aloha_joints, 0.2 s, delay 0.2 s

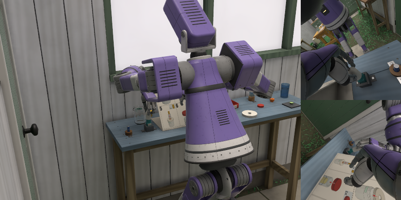R joints 46 54 -35 128 66 -62 -46, 420 -125 150, 43 -1 -90, 2 100 0, 18, tips 15 23 124, 15 70 125, 6 43 74, -10 40 66. L joints 93 15 -81 55 102 -107 -127, 478 80 115, 0 0 -100, 98 18 0, 19, tips 15 -30 124, 25 -65 125, 3 -64 125, -10 -40 60. Torso joints 471. Base. Camera -1179 708 863, 87 -34 -36, -37 -93 -3
[1.628, 0.261, -1.409, 0.964, 1.787, -1.875, -2.211, 0.20, 0.015, -0.030, 0.124, 0.025, -0.065, 0.125, 0.003, -0.064, 0.125, -0.010, -0.040, 0.060, 0.795, 0.937, -0.605, 2.233, 1.149, -1.085, -0.801, 0.19, 0.015, 0.023, 0.124, 0.015, 0.070, 0.125, 0.006, 0.043, 0.074, -0.010, 0.040, 0.066, 0.471, 0.000, 0.000, 0.000]

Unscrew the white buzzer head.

[1.572, 0.377, -1.319, 1.090, 1.830, -1.722, -1.874, 0.05, 0.020, -0.071, 0.103, 0.021, -0.042, 0.116, 0.005, -0.043, 0.115, -0.010, -0.041, 0.057, 0.794, 0.938, -0.605, 2.233, 1.150, -1.085, -0.801, 0.19, 0.015, 0.024, 0.125, 0.015, 0.070, 0.125, 0.006, 0.043, 0.074, -0.010, 0.040, 0.066, 0.471, 0.000, 0.000, 0.000]
